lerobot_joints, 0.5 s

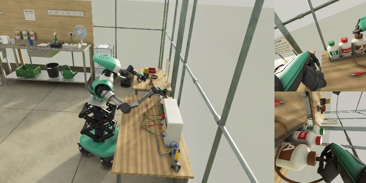R joints 75 32 -33 82 75 -62 -78, 722 -136 188, 77 7 -64, 0 100 10, 0, tips 14 38 103, 18 60 107, 7 46 61, -10 43 56, -22 42 51. L joints 64 37 -26 142 37 -115 74, 466 134 203, 28 -25 -93, -93 -30 -20, 14, tips 18 -26 106, 17 -67 108, 7 -43 74, -10 -40 66, -22 -39 59. Torso joints 149. Base. Camera 430 -1877 1111, -1 89 -45, 100 3 5
{"right_j1.pos": 75.4, "right_j2.pos": 31.7, "right_j3.pos": -32.6, "right_j4.pos": 81.7, "right_j5.pos": 74.7, "right_j6.pos": -62.1, "right_j7.pos": -78.3, "right_grip.pos": 0, "right_thumb_x.pos": 13.9, "right_thumb_y.pos": 38.3, "right_thumb_z.pos": 103.3, "right_index_x.pos": 18.2, "right_index_y.pos": 59.6, "right_index_z.pos": 107.2, "right_middle_x.pos": 6.6, "right_middle_y.pos": 45.6, "right_middle_z.pos": 61.1, "right_ring_x.pos": -10.3, "right_ring_y.pos": 42.9, "right_ring_z.pos": 55.6, "right_little_x.pos": -22.2, "right_little_y.pos": 42.1, "right_little_z.pos": 50.9, "left_j1.pos": 63.7, "left_j2.pos": 37.4, "left_j3.pos": -25.8, "left_j4.pos": 141.9, "left_j5.pos": 36.9, "left_j6.pos": -115.0, "left_j7.pos": 73.7, "left_grip.pos": 14, "left_thumb_x.pos": 17.5, "left_thumb_y.pos": -26.4, "left_thumb_z.pos": 106.4, "left_index_x.pos": 17.2, "left_index_y.pos": -67.2, "left_index_z.pos": 107.6, "left_middle_x.pos": 6.6, "left_middle_y.pos": -43.5, "left_middle_z.pos": 74.0, "left_ring_x.pos": -9.9, "left_ring_y.pos": -40.1, "left_ring_z.pos": 66.3, "left_little_x.pos": -21.6, "left_little_y.pos": -39.3, "left_little_z.pos": 59.0, "t1.pos": 148.8, "forward.pos": 0.0, "left.pos": 0.0, "turn_left.pos": 0.0}

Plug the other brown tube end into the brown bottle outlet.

{"right_j1.pos": 77.4, "right_j2.pos": 30.8, "right_j3.pos": -33.2, "right_j4.pos": 80.3, "right_j5.pos": 74.2, "right_j6.pos": -63.7, "right_j7.pos": -77.7, "right_grip.pos": 0, "right_thumb_x.pos": 22.2, "right_thumb_y.pos": 64.6, "right_thumb_z.pos": 83.5, "right_index_x.pos": 25.6, "right_index_y.pos": 28.5, "right_index_z.pos": 83.0, "right_middle_x.pos": 6.6, "right_middle_y.pos": 45.0, "right_middle_z.pos": 62.3, "right_ring_x.pos": -10.6, "right_ring_y.pos": 42.3, "right_ring_z.pos": 55.6, "right_little_x.pos": -21.8, "right_little_y.pos": 42.1, "right_little_z.pos": 50.8, "left_j1.pos": 63.9, "left_j2.pos": 37.4, "left_j3.pos": -25.6, "left_j4.pos": 141.8, "left_j5.pos": 37.1, "left_j6.pos": -115.1, "left_j7.pos": 73.6, "left_grip.pos": 14, "left_thumb_x.pos": 17.5, "left_thumb_y.pos": -26.6, "left_thumb_z.pos": 106.3, "left_index_x.pos": 17.6, "left_index_y.pos": -67.3, "left_index_z.pos": 108.1, "left_middle_x.pos": 6.6, "left_middle_y.pos": -43.5, "left_middle_z.pos": 73.9, "left_ring_x.pos": -9.9, "left_ring_y.pos": -40.1, "left_ring_z.pos": 66.1, "left_little_x.pos": -21.4, "left_little_y.pos": -39.3, "left_little_z.pos": 59.1, "t1.pos": 148.2, "forward.pos": 0.0, "left.pos": 0.0, "turn_left.pos": 0.0}
